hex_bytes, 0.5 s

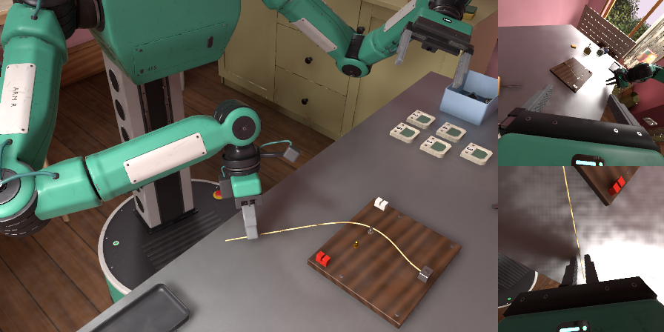R 5 645 584, 13 94 -31, 12 -33 -94, 14. L 353 436 812, -36 45 -82, -93 -27 26, 110. Camera 667, 0 64 77, 100 0 0

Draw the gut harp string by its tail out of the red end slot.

7FF80F7928018028049D9800800801800800800000
